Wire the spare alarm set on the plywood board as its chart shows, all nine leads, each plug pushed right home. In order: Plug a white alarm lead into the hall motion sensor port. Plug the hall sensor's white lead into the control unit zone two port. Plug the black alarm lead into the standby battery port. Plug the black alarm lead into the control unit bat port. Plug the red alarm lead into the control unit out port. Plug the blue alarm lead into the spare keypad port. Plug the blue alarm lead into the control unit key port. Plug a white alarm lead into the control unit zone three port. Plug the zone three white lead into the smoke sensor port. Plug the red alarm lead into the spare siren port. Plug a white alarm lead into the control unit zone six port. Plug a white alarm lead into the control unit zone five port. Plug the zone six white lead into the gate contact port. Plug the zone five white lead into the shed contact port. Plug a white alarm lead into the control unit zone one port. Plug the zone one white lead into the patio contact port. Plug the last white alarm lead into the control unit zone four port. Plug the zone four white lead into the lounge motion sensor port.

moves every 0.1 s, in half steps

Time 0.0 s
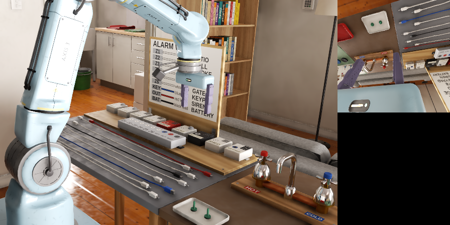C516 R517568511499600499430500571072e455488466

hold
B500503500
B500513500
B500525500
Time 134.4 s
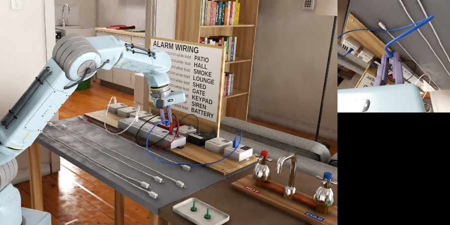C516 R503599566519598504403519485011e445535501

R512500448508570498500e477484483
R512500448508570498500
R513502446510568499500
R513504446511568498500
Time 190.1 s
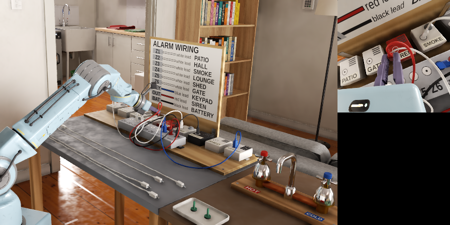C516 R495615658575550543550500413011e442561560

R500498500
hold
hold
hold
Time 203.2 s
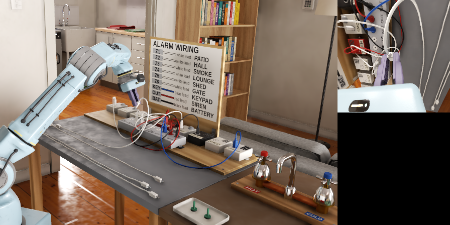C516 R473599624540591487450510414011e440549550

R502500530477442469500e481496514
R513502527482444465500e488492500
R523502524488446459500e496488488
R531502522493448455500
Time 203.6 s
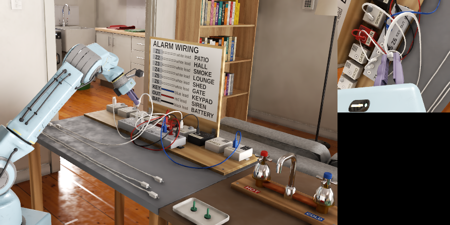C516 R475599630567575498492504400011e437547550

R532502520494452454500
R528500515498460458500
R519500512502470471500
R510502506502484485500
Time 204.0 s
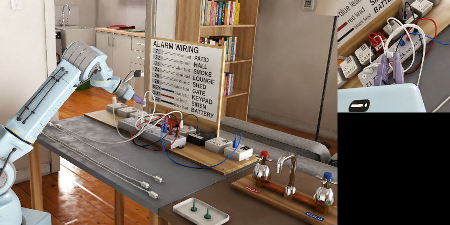C516 R481600633583552520523500403011e437544547

hold
hold
hold
R506500499
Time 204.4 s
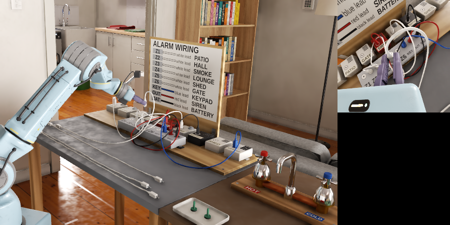C516 R481600634584550522525500403011e437544546

R533502504e519514500
R563508509e533528504
R569524511e535534508
R556536509e530536512
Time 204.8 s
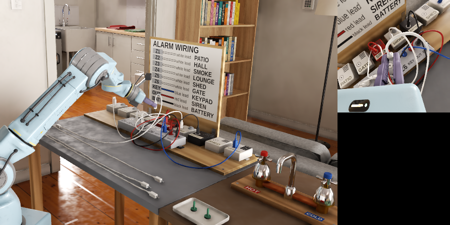C516 R493603636583551521525500403011e443549547

R533552507e525534513
R513562501e520530513
R502560501
R500552500
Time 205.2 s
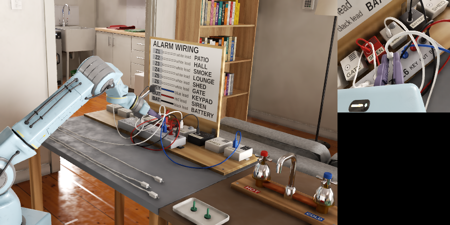C516 R496616636584551522525500403011e447556550

R500538500
R500526500
R497518501
R500516500
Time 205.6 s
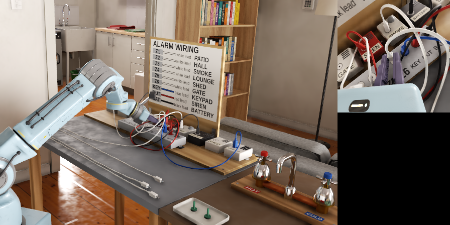C516 R496621636584551522525500403011e448559552

R500514500
R500512500
R500514500
R502512501
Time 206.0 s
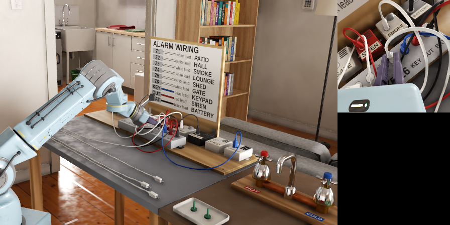C516 R496624636584550522525500403011e449559553

R502510501500500500500
hold
hold
R502514501e509512501
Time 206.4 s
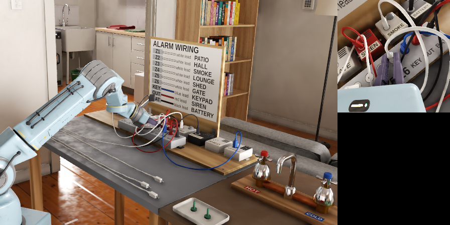C516 R496624636584550522525500403011e449560553

R502524501
R502530501
R502534501
R502530501
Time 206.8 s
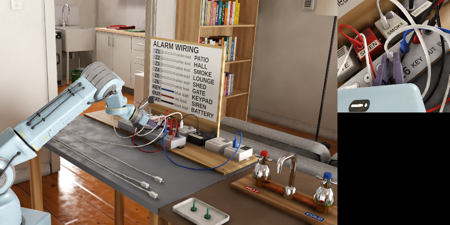C516 R496625636585548522525501403011e450561553

R502528501
R502518501
R502508501
R502500501
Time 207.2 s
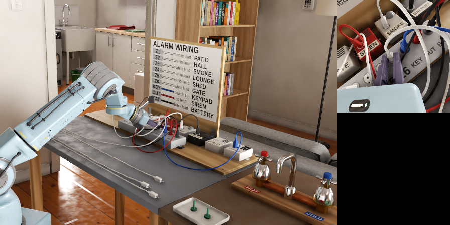C516 R496625636584549522525500403011e449561553

R502494501
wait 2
R500494500501500498510
R500494500501500498506
hold
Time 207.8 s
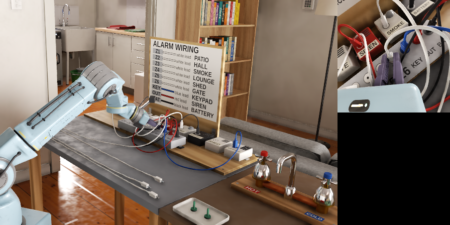C516 R496625636583551522525500403011e449561553

hold
hold
hold
hold
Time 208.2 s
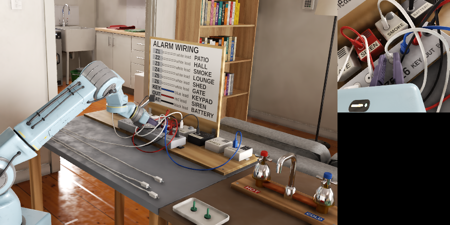C516 R496624636584550522525500403017e449560553

R495502497
R487498491
R478486490
R469474490e489476488
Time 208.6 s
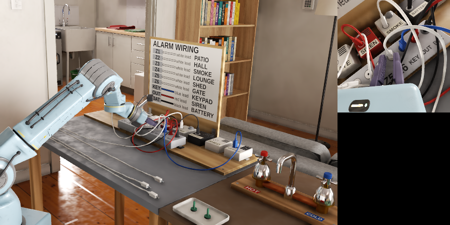C516 R494623635584550522525500403017e448558552

R463460491e484470485
R463444491499500502500e476462482
R457432494497502508500e470456481
R450430497496506517500e469460482
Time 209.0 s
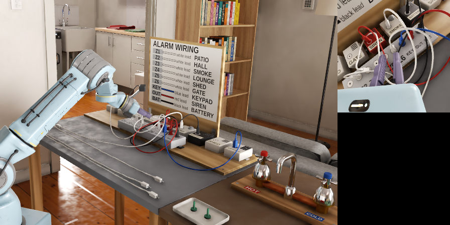C516 R485611633583552521525500403017e443550548

R443446504494512532500e475476498
R436470511489516547500e483496515
R433486516487518554500e488512530
R432494518487520554500e488524542
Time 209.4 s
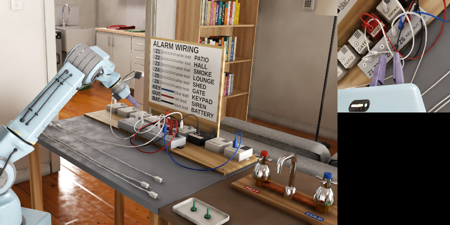C516 R472603635564576509514499401017e438548550

R436500519486522552500e486532552
R433502519486524552500e481536559
R424504523488526552500e479538560
R415504526490528548500e477542559
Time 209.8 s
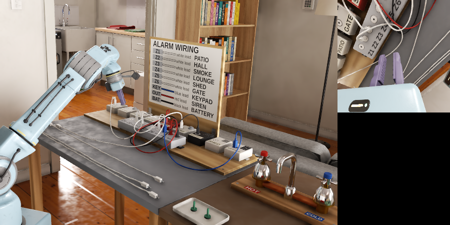C516 R456603639530595492498492400017e435555562

R401506529496534547500
R389508533500538545500
R382506536506538539500
R377508538511540535500
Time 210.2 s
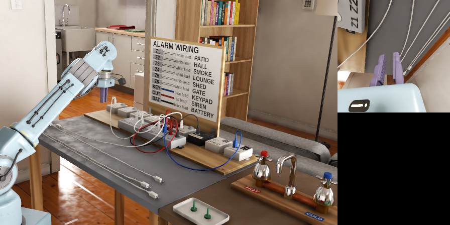C516 R433604646494599488475487404017e430562571

R375510537515542533500e516516501
R377512538517542530500e521516501
R378516539516542527500e516516501
R379520537516540527500e512516503
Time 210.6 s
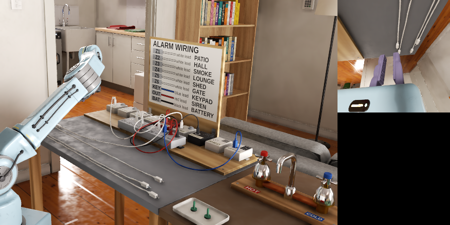C516 R405607655471596504450489414017e432565572

R386532537517536522500e511520505
R396544533518532516500e509520508
R410556530521528508500e505518508
R423564524522522502500
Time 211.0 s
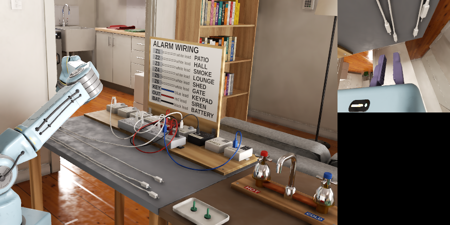C516 R383616662463590524432491428017e433569574

R443556518520516498500
R462540511515510498500
R481522504510506499500
R494508501
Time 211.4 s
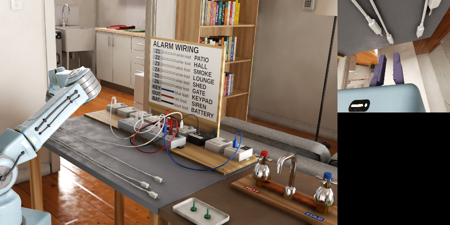C516 R373625665466587537425499433017e432570576

hold
hold
R497514505501496498500
R493530507501492498500
